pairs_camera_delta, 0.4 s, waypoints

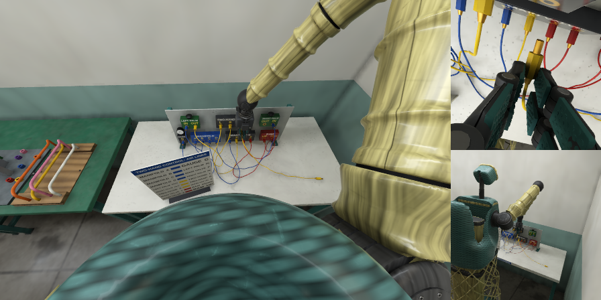R 89 -82 810, -1 53 85, 100 -2 2, 14. Base. Head -10 55. Camera 866, 0 -57 -82

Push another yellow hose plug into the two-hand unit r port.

position x=-5 y=-22 z=+15 rotation rx=-1.0 ry=+0.0 rz=+0.0 grip=-14 | base forward=+0 left=+0 turn_left=+0.0
